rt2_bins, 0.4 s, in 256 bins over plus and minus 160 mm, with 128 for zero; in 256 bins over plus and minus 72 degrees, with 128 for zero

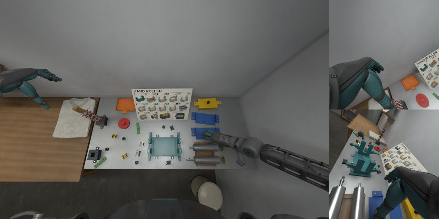R 281 -295 1002, 1 0 -100, 53 85 0, 96, tips 15 -12 123, 21 106 124, 4 106 125, -13 107 122. L 427 423 1359, 0 -4 -100, -100 -3 0, 96, tips 15 12 123, 21 -106 124, 4 -106 125, -13 -107 122. Base. Head 0 69. Camera 216 0 1722, 36 0 -93, 0 -100 0

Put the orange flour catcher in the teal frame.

0 128 128 128 128 128 128 0 128 128 128 128 128 128 128 128 128 128 128 128 157 134 92 120 128 135 0 128 128 128 128 128 128 128 128 128 128 128 128 128 128 128 128 128
